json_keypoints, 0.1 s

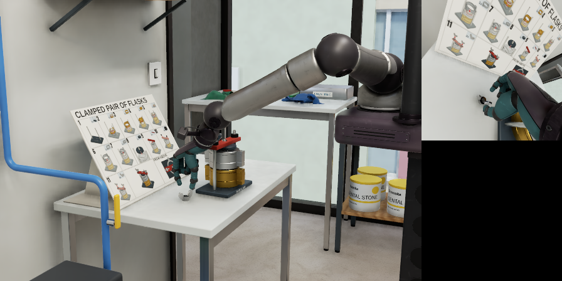R 495 376 51, 0 0 -100, 98 -21 0, 22, tips 14 21 124, 16 73 125, 6 44 74, -10 40 66, -21 39 59. Camera -390 1562 482, 55 -81 -20, -83 -56 0
{"arm": {"points": [494.0, 376.4, 171.2, 473.8, 380.5, 51.1, 515.2, 371.8, 51.3], "thumb": [14.4, 21.2, 124.5], "index": [15.6, 73.4, 125.5], "middle": [5.9, 43.6, 73.9], "ring": [-10.2, 40.1, 65.8], "little": [-21.4, 39.5, 59.0]}}

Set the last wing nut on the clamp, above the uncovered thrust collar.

{"arm": {"points": [493.8, 377.0, 146.3, 472.8, 381.8, 26.3, 514.4, 373.1, 26.2], "thumb": [13.9, 21.3, 124.2], "index": [15.5, 73.6, 125.3], "middle": [5.7, 44.0, 73.9], "ring": [-10.3, 40.0, 65.8], "little": [-21.7, 39.5, 58.4]}}
